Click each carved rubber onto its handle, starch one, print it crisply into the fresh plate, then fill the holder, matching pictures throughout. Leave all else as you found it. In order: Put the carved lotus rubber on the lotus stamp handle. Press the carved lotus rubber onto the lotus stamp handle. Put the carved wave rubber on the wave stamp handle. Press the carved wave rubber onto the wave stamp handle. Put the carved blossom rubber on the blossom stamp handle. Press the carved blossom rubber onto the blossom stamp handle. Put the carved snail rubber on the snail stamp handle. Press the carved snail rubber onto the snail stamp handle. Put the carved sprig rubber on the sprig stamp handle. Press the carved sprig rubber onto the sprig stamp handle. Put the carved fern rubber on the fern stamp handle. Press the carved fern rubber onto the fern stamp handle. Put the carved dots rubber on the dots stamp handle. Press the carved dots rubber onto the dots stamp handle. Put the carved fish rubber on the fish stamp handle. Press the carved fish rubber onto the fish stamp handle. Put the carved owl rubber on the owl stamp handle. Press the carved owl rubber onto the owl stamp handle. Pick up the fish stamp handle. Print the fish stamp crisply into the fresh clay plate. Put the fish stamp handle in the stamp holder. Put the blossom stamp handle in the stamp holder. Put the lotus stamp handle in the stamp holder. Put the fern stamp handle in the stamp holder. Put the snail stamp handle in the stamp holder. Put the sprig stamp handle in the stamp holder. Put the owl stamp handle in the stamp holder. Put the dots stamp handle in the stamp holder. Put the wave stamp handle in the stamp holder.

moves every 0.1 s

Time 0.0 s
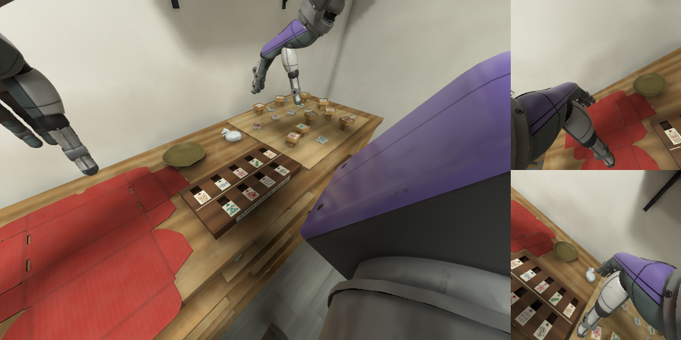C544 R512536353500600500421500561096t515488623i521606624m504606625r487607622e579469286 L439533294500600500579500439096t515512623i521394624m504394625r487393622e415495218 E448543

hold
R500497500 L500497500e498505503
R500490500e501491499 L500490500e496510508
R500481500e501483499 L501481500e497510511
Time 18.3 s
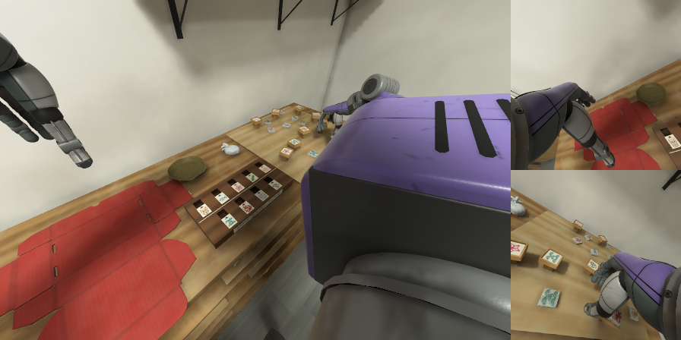C544 R568588396499600504452496587043t515518624i524575625m506576625r490540566e582572308 L436532297500600500579500439096t515512623i521394624m504394625r487393622e412516228 E448543

R469515468496495499500
R477517475497496500500
R486517485498497500500
R493512493
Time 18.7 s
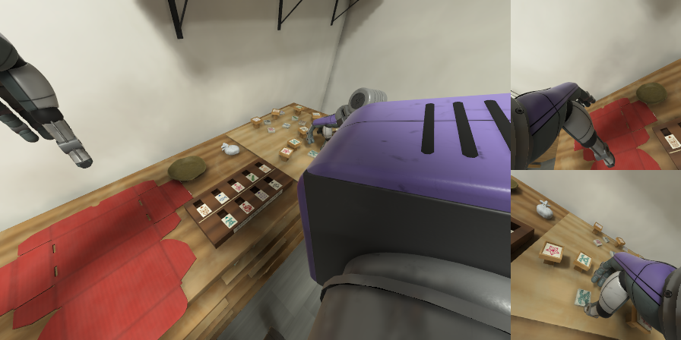C544 R559594386500600500447500585043t515518624i524575625m506576625r490540566e581579301 L436532297500600500579500439096t515512623i521394624m504394625r487393622e413516228 E448543

hold
hold
hold
hold
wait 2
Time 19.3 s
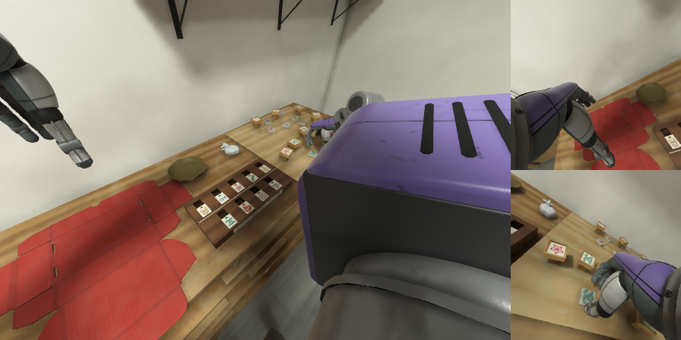C544 R558596385500600500447500584043t515518624i524575625m506576625r490540566e581580300 L436532297500600500579500439096t515512623i521394624m504394625r487393622e412516228 E448543

R500505501t500497500i500504500m500503500
R500511501
R500515501
R500515500
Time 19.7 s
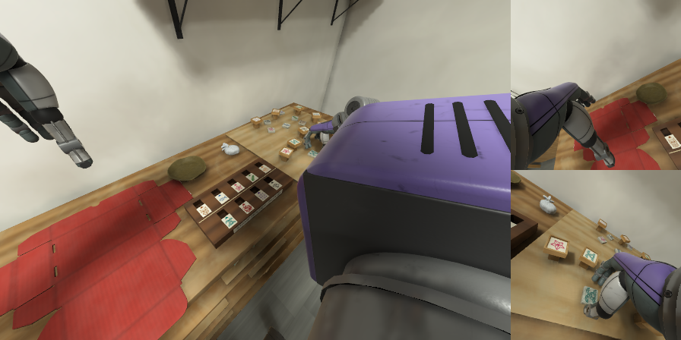C544 R558600385500600500446500584048t515515624i524579625m506578625r490540566e581581299 L436532297500600500579500439096t515512623i521394624m504394625r487393622e412516228 E448543

R500512500
R500509500
R500504500
hold
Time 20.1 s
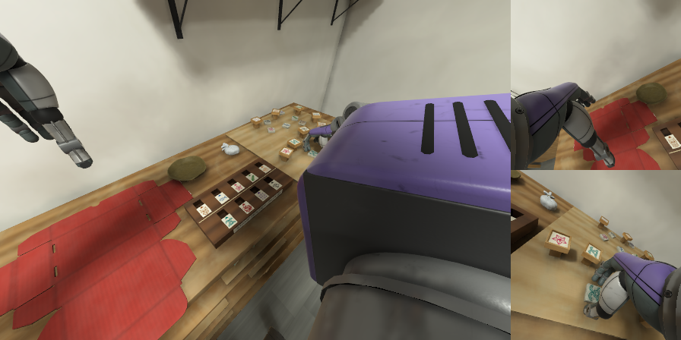C544 R558603385500600499447500584049t515515624i524579625m506578625r490540566e580582298 L436532297500600500579500439096t515512623i521394624m504394625r487393622e412516228 E448543

R500500500
hold
Rt500503500i500497500m500497500
Rt500506500i500495500m500495500
Ri500495500m500495500
Rt500504500i500495500m500495500
Rt500504500i500495500m500495500
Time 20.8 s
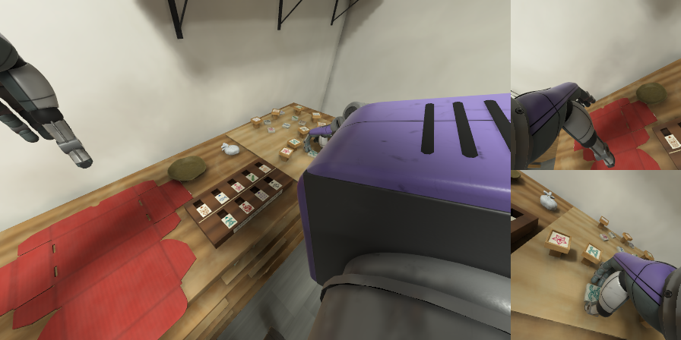C544 R558603385500600500447500584038t515521624i524573625m506573625r490540566e580582298 L436532297500600500579500439096t515512623i521394624m504394625r487393622e412516228 E448543

Ri500495500m500495500
Rt499499500i500495500m500499500
Ri500495500
Ri500495500m500501500
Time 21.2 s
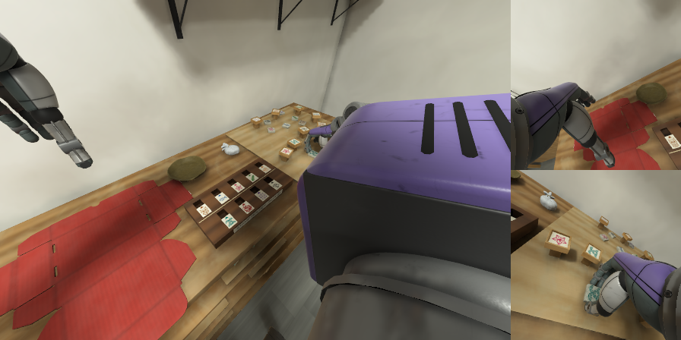C544 R558603385500600500447500584034t515521625i524568625m506571626r490540566e580582298 L436532297500600500579500439096t515512623i521394624m504394625r487393622e412516228 E448543

Ri500495500
Rt500505499i499499499m500497499
Rt501513498i499496499m500494498r500500498
Rt502520496i499493498m500491497r500500497
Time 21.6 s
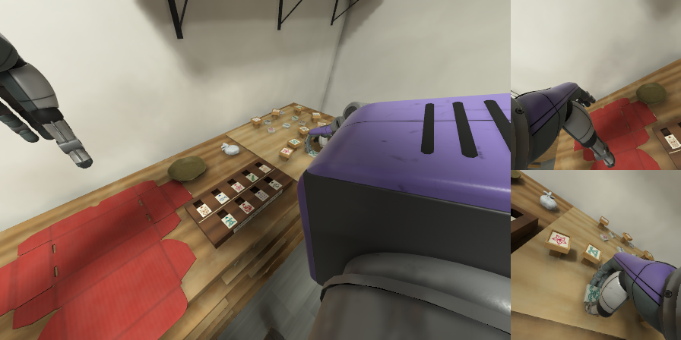C544 R558603385500600500447500584032t515521624i524566625m506570625r490540565e580582298 L436532297500600500579500439096t515512623i521394624m504394625r487393622e412516228 E448543

Rt502521495i499490497m500491497
Ri498489497m499489497r500500497
Rr500500497
hold
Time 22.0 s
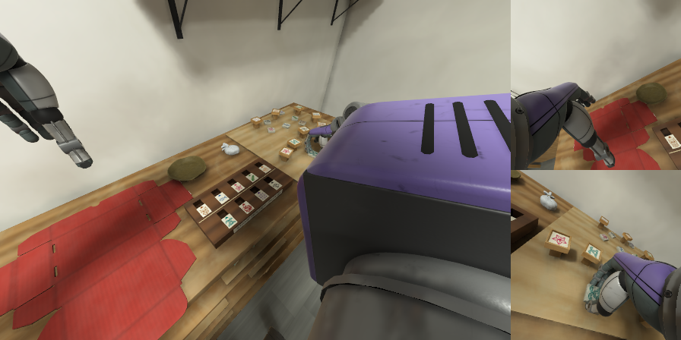C544 R558603385500600500447500584029t515523624i523565625m506569625r490540562e580582298 L436532297500600500579500439096t515512623i521394624m504394625r487393622e412516228 E448543

Ri499489497r500501497
R500498500
R500488500
R499475501t501520495m500491497r500501498
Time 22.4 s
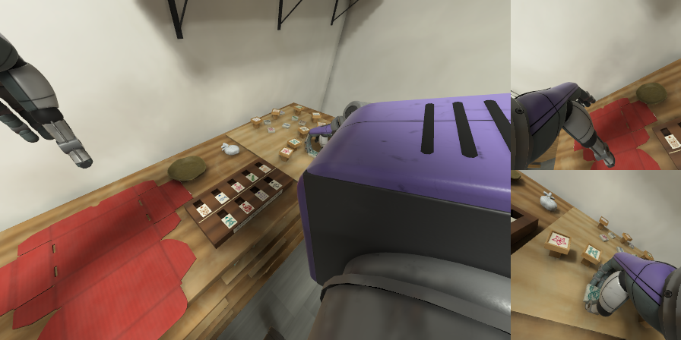C544 R558602385500600500447500585029t515523624i524565625m506568625r490541558e580582299 L436532297500600500579500439096t515512623i521394624m504394625r487393622e412516228 E448543

R490463505500501500500
R478459509500503500500
R465465515500505500500r500501499
R459481517500506500500
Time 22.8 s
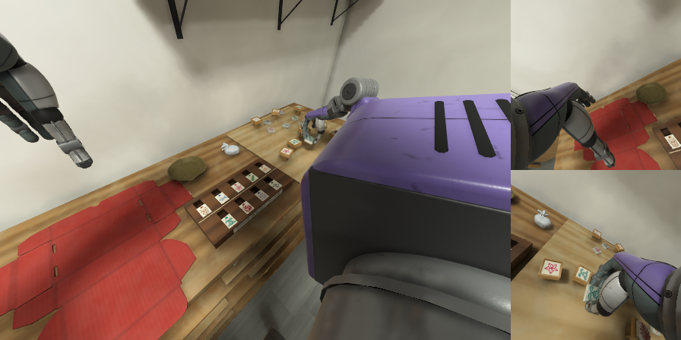C544 R550587388500600500450500586029t515522624i524565625m506569625r490542557e580575307 L436532297500600500579500439096t515512623i521394624m504394625r487393622e412516228 E448543

R464495515500505500500
R476504510500504500500e490499510
R487505505
hold
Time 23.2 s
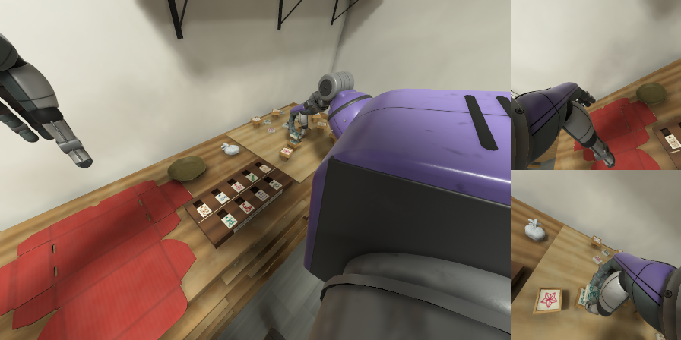C544 R539586393500600499455501589029t515522624i524565625m506569625r490543556e576573313 L436532297500600500579500439096t515512623i521394624m504394625r487393622e413516228 E448543

hold
hold
hold
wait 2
R500503500501499500500
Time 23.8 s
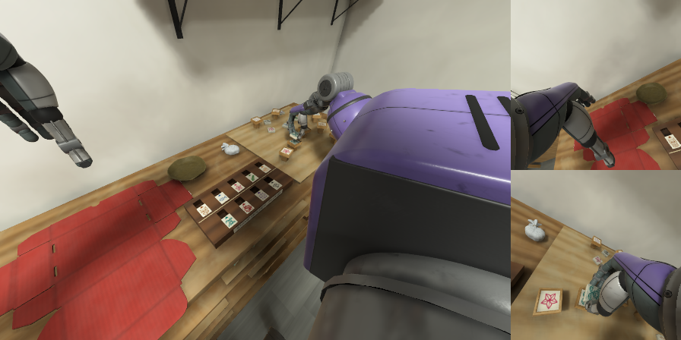C544 R539586393500600499455500589029t515522624i524565625m506569625r490543556e576573312 L436532297500600500579500439096t515512623i521394624m504394625r487393622e413516228 E448543

R500507501
R500510501500499500500t500520495
R500511501
R500510500500499500500
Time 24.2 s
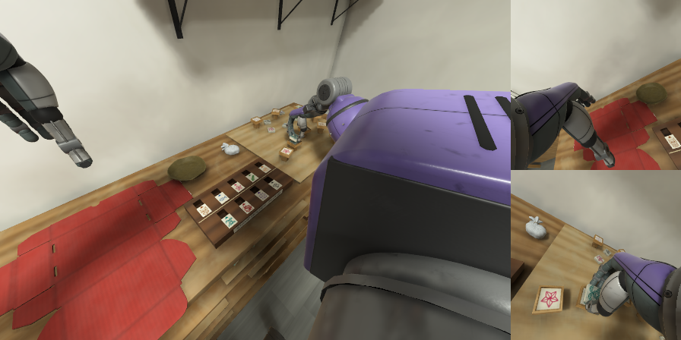C544 R539590393500600500454500589029t515522624i524565625m506569625r490543556e576574311 L436532297500600500579500439096t515512623i521394624m504394625r487393622e413516228 E448543

R500509500
R500506500
R500504500
R500503500
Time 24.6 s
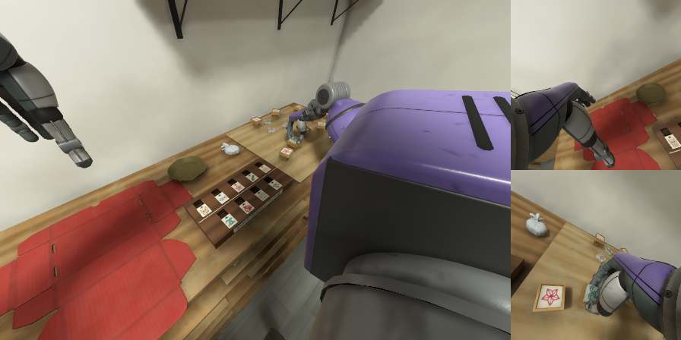C544 R539592393500600500453499588029t514522624i524565625m506569625r490543556e576576311 L436532297500600500579500439096t515512623i521394624m504394625r487393622e413516228 E448543

hold
hold
R500500500500500500500
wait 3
R500501500t500512497i499494498m500494498
R500502500499500500500t500502500i500499500m500499500
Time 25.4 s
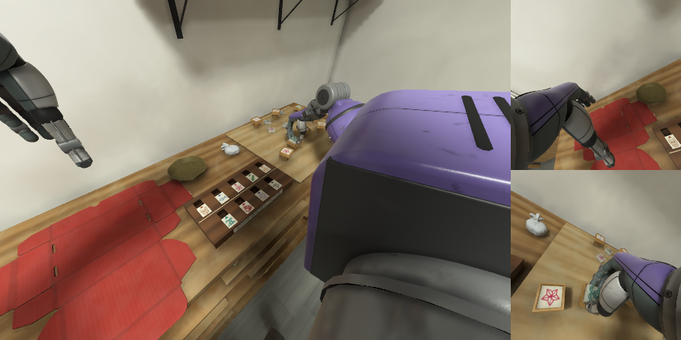C544 R538592394500600501453499588030t514522624i524565625m506568625r490543556e576576311 L436532297500600500579500439096t515512623i521394624m504394625r487393622e413516228 E448543

Rt500499500i500501500m500501500
R501502499t500499500i500502500m500502500
Rt500499500i500502500m500503500
Rt500498500i500503500m500503501
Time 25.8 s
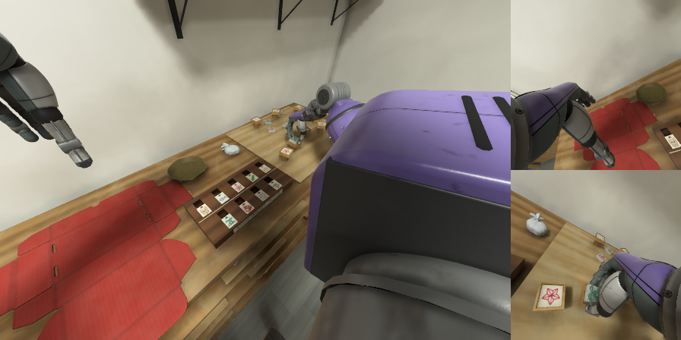C544 R539592393500600500453500588034t514520624i524567625m506570625r490543556e576576311 L436532297500600500579500439096t515512623i521394624m504394625r487393622e413516228 E448543

Rt500496500i500508500m500506501r500499503
Rt501498500m500507501r500498506
Rt501500500m500506501r500497507
Rr500499505
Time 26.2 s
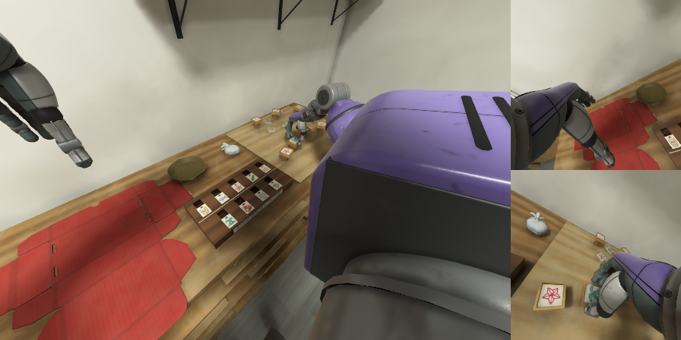C544 R539593393500600500453500588044t515517624i524575625m506577626r490541562e576576310 L436532297500600500579500439096t515512623i521394624m504394625r487393622e413516228 E448543

R500497501501500500500m500499500r500500504
R499488502503500502500
R498483506505500503500m500498499
R494486514506500503500
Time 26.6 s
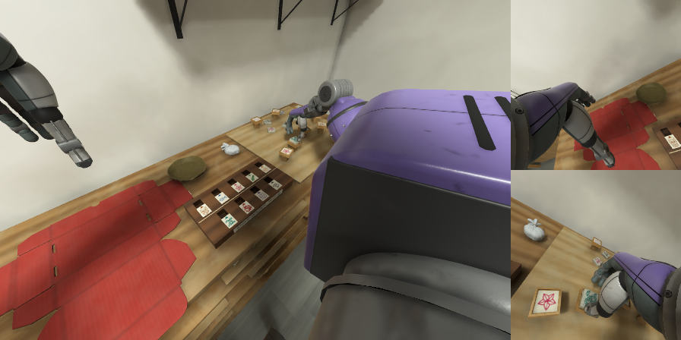C544 R538589394498600504453496588043t515518624i524575625m506576625r490541566e576575311 L436532297500600500579500439096t515512623i521394624m504394625r487393622e412516228 E448543

R493493518505500503500
R495501512
R499507504
R500512499
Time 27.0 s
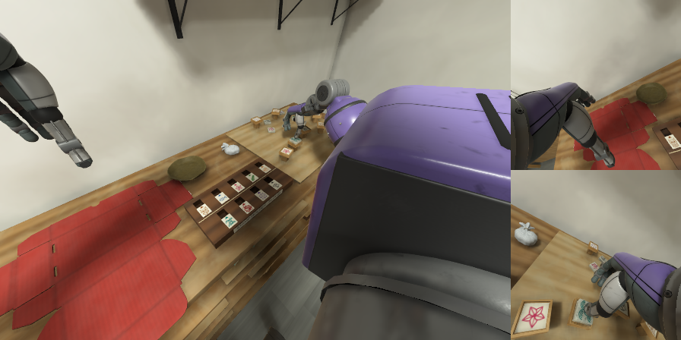C544 R536588399495600508453491588042t515518624i524575625m506576625r490541566e574575313 L436532297500600500579500439096t515512623i521394624m504394625r487393622e413516228 E448543

R500515499
R500517499
R501519499
R501519500
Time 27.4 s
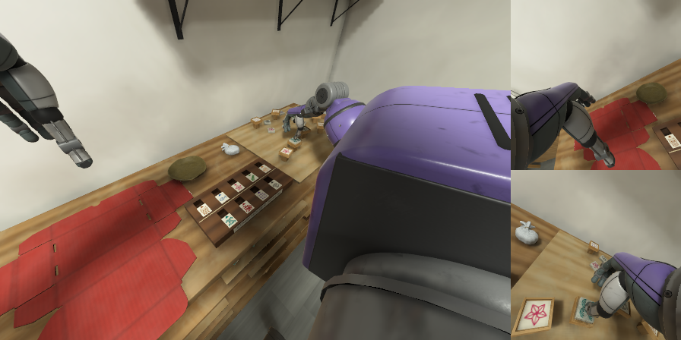C544 R536589400495600508453490588040t515520623i524575625m506576625r490541566e574575313 L436532297500600501579500439096t515512623i521394624m504394625r487393622e413517229 E448543

R500519500500500500500t500498501
hold
Rt500497501
R500515501t500496502
R500505501
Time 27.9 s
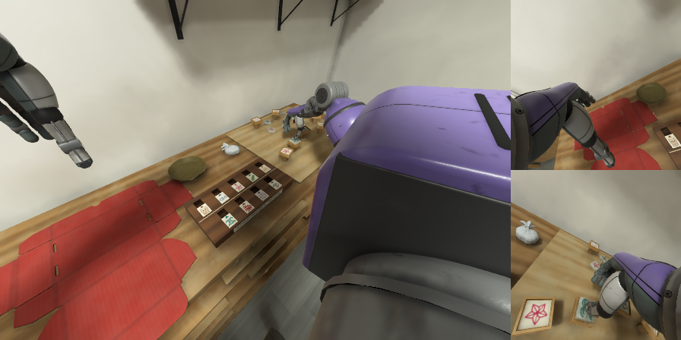C544 R536589400495600508453491588040t515520624i524575625m506576625r490541566e574575313 L436532297500600501579500439096t515512623i521394624m504394625r487393622e412517229 E448543

R500494501
R500484500t500495501
R499479502501501500500t500498500
R495485509500503500500t500501499
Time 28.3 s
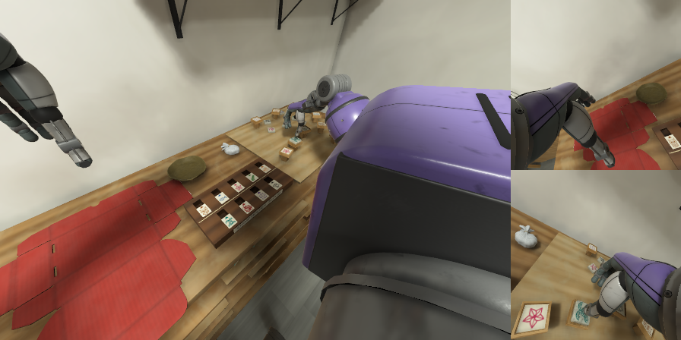C544 R536584399495600508454491588045t515516625i524575625m506576625r490541566e575573314 L436532297500600500579500439096t515512623i521394624m504394625r487393622e412516228 E448543

R489496519499507500500t500502499
R482508531498511499500
R478514540497514499500t500501500
R476516544497516499500
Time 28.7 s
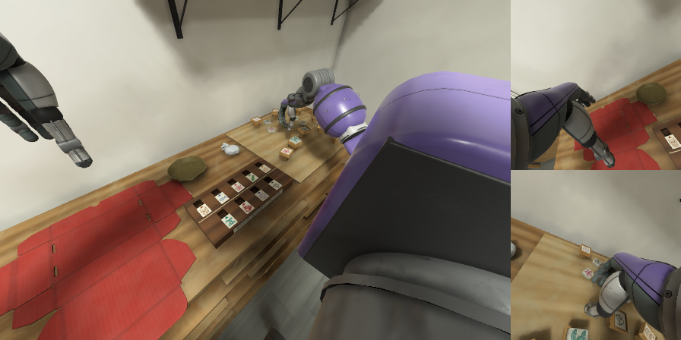C544 R531585408497600506464494593043t515518624i524575625m506576625r490541566e569565323 L436532297500600500579500439096t515512623i521394624m504394625r487393622e412516228 E448543

R476517545497517499500
R478516543497516499500
R480514536498513499500
R485515526499509499500
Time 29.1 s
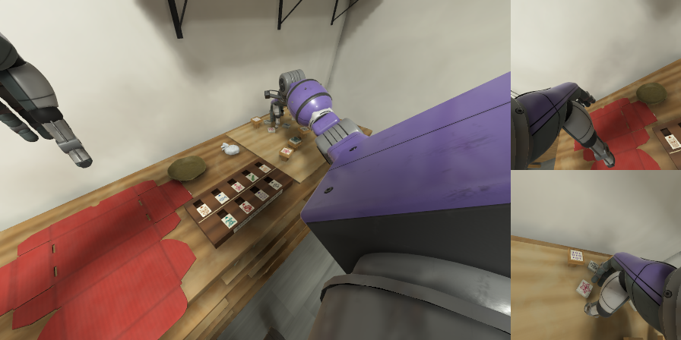C544 R521593427499600499488501599042t515518625i524575625m506576625r490541566e548557334 L436532297500600500579500439096t515512623i521394624m504394625r487393622e413516228 E448543

R490515515500505499500
R495510507
hold
hold
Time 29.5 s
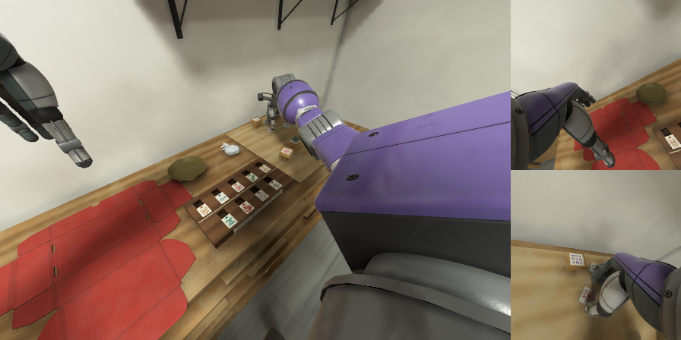C544 R519597431500600499492501600042t515518625i524575625m506576625r490541566e540554336 L436532297500600500579500439096t515512623i521394624m504394625r487393622e413516228 E448543

R500501500
hold
hold
hold
R500504501500501500500t500498500i500502500m500502500
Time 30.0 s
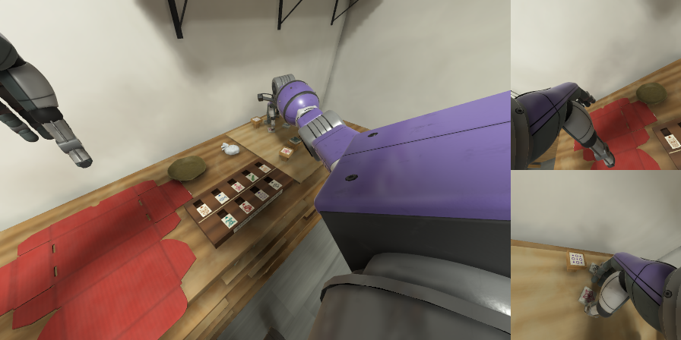C544 R519597431500600499492501600042t515518625i524575625m506576625r490541566e540555336 L436532297500600500579500439096t515512623i521394624m504394625r487393622e413516228 E448543

R501509501
R501513501501501500500
R501513501
R500511500
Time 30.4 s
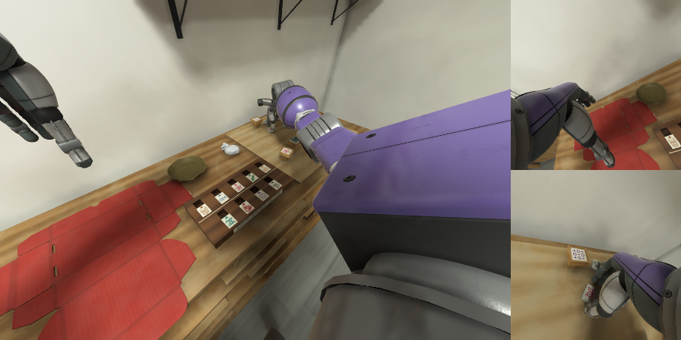C544 R519602432500600500493500600046t515517624i524577625m506578625r490541566e540556335 L436532297500600500579500439096t515512623i521394624m504394625r487393622e412516228 E448543

R500508500
hold
hold
hold
Rt500506500i500495500m500496500
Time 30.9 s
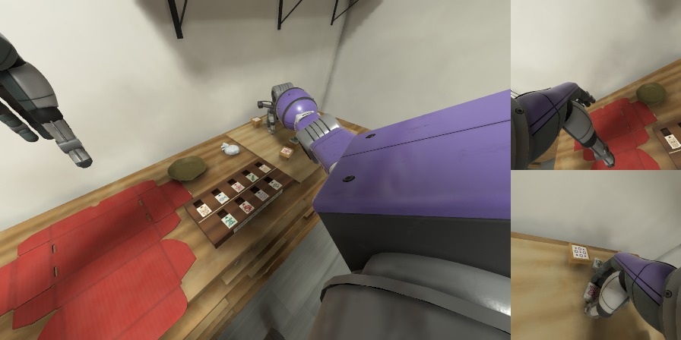C544 R519603432500600500493500600045t515517624i524577625m506578625r490541566e539556335 L436532297500600500579500439096t515512623i521394624m504394625r487393622e413516228 E448543

hold
Ri500495500m500496500
Rt500505500i500495500m500496500
Rt500504500i500495500m500496500
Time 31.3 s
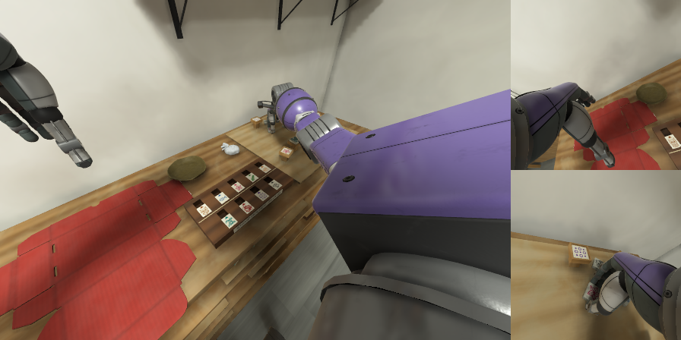C544 R519603432500600500493500600033t515523625i524570626m506572625r490541566e539556335 L436532297500600500579500439096t515512623i521394624m504394625r487393622e413516228 E448543

Rt500504500i500495500m500496500
Rt500499500i500500499m500496501
Rt500505499i500497499m500499500
Rt501513497i499494499m500497499r500500498
Rt502521494i499490498m500493497r500500497
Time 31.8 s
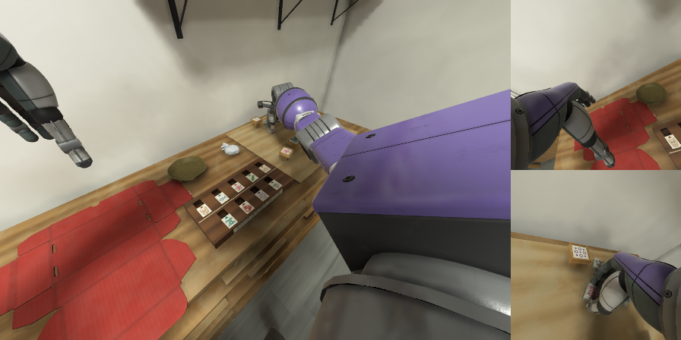C544 R519603432500600500493500600030t515525624i524569626m506570625r490541565e539556335 L436532297500600500579500439096t515512623i521394624m504394625r487393622e413516228 E448543

R500499500t502521494i498489498m500491497
R500491498500499500500t502521494i499488497r500500497
R501481494500497500500r500500497
R504477482500492500500
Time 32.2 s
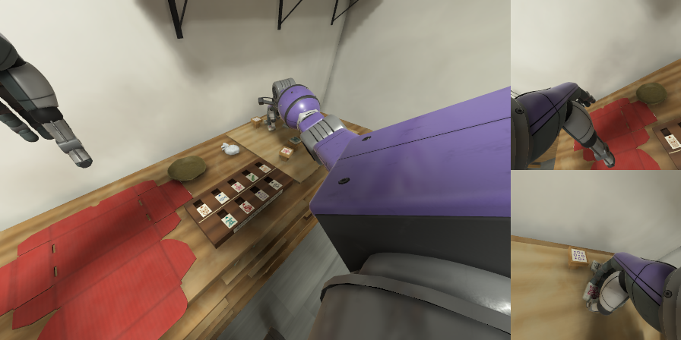C544 R519598430500600500490500600029t515526624i524569626m506570625r490541561e542557335 L436532297500600500579500439096t515512623i521394624m504394625r487393622e413516228 E448543

R507478467499485500500i498488497r500501497
R508482455499479500500
R509485447499475501500e555513475
R509488445499474501500m499491496r500501498e546513473
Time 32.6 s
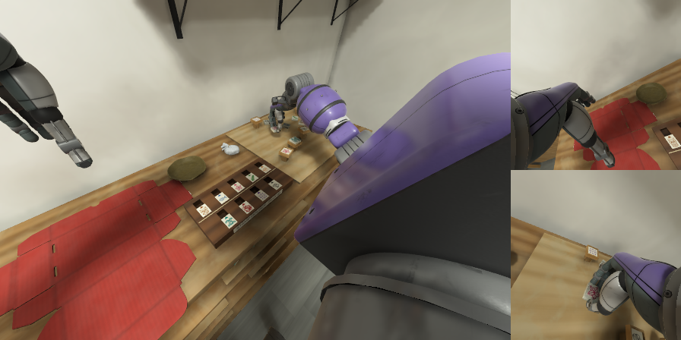C544 R522591411500600501461499592029t514526624i524569626m506570625r490542558e563563327 L436532297500600500579500439096t515512623i521394624m504394625r487393622e412516228 E448543

R510487445499474500500e537514473
R510487446499474500500
R510488447499475500500
R509489450499476500500
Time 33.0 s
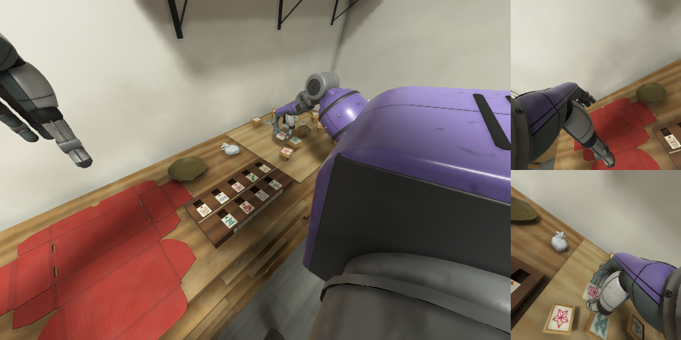C544 R526586392500600501434499575029t515525624i524568626m506569625r490543557e576569316 L436532297500600500579500439096t515512623i521394624m504394625r487393622e412516228 E448543

R508492458499480500500
R506499468499484500500
R504506479499489500500
R502506489
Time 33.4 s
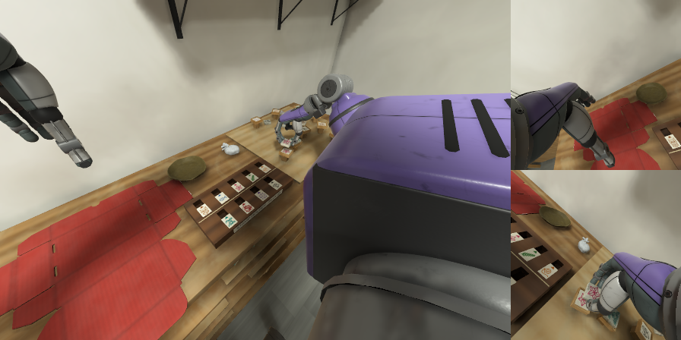C544 R528585378500600501419499558029t515525624i524568626m506569625r490543557e579574309 L436532297500600500579500439096t515512623i521394624m504394625r487393622e412516228 E448543

R501503496
R500500500499500500500
hold
R500500500
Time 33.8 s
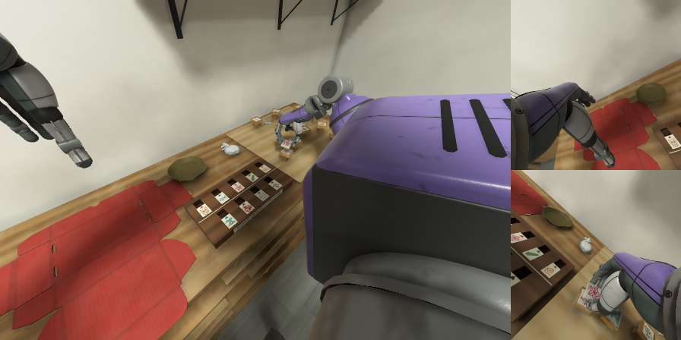C544 R528586377500600500418500557029t515525624i524568626m506569625r490543557e579574309 L436532297500600500579500439096t515512623i521394624m504394625r487393622e413516228 E448543

hold
hold
R500503500499500501500
R501506500498500502500
R501509501497500502500t503520495r500501499
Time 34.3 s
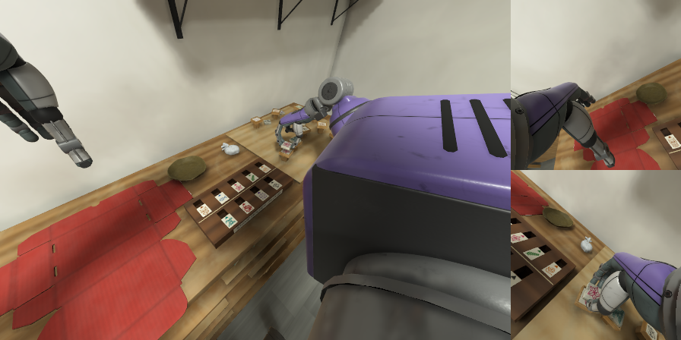C544 R529588377498600498418500557029t515525624i524568626m506569625r490543557e579575308 L436532297500600500579500439096t515512623i521394624m504394625r487393622e413516228 E448543

R500511501497500502500
R500510500
R500509500
R500507500
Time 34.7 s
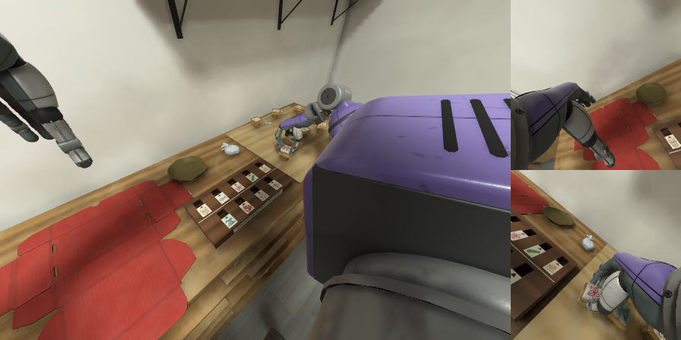C544 R529592377497600496418500557029t515525624i524568626m506569624r490543556e579576308 L436532297500600500579500439096t515512623i521394624m504394625r487393622e412516228 E448543

R500505500
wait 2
Rt501511498i499494499m500496499
Rt499500500i500499500m500499500
Rt500499500i500501500m500501500
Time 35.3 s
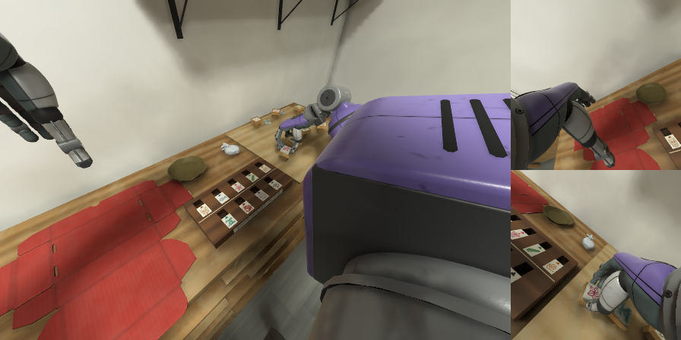C544 R529592377497600496418499557030t515524625i524569626m506569624r490543556e579576307 L436532297500600500579500439096t515512623i521394624m504394625r487393622e413516228 E448543

Rt500499500i500502500m500502500
Rt500499500i500503500m500503500
Rt500498500i500503500m500503500
Rt500494500i500505500m500507501r500498504
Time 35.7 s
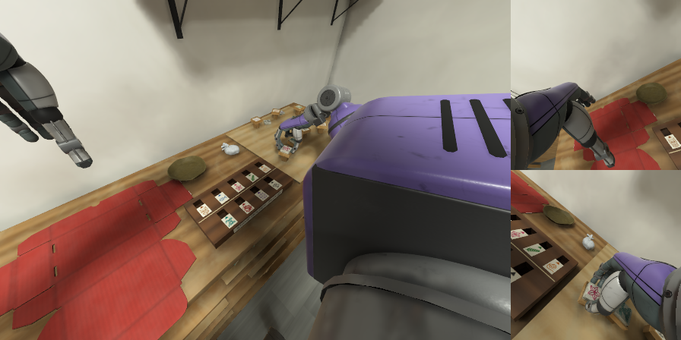C544 R529592377497600496418500557035t515522625i524572626m506572624r490543556e579576307 L436532297500600500579500439096t515512623i521394624m504394625r487393622e413516228 E448543

Rt500496500m500508502r500497506
R500500500m501508502r500497507
Rm501501501r500499505
R499494500502500501500m500497500r500500504
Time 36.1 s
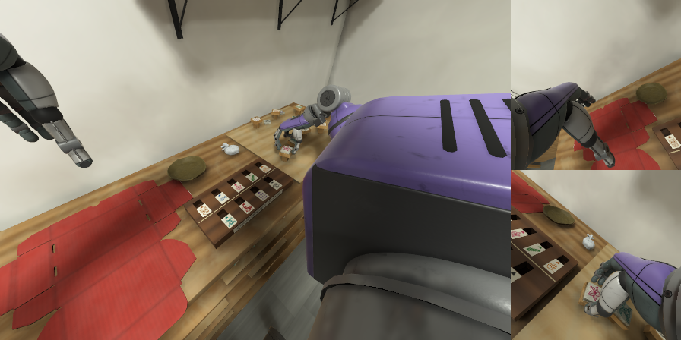C544 R529593377497600496418500557045t515518625i524576626m507580626r490540563e579576307 L436532297500600500579500439096t515512623i521394624m504394625r487393622e412516228 E448543

R498486500506500501500m500495500
R493483504507500502500
R486487512506500504500r500500501
R485495514504500504500
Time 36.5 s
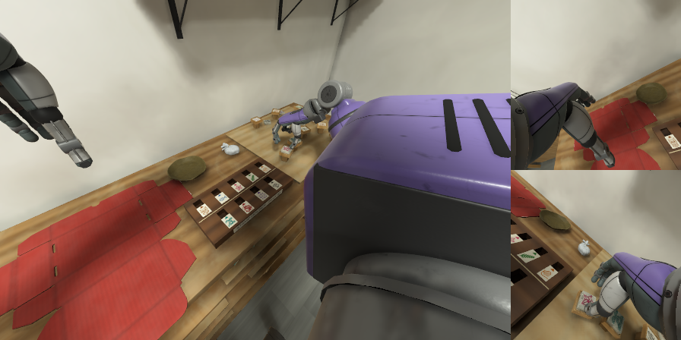C544 R525587380494600504418492557043t515518625i524576626m506575626r490540566e578576308 L436532297500600500579500439096t515512623i521394624m504394625r487393622e412516229 E448543

R491503508
R497508502i500499500
R500512500
R501514499
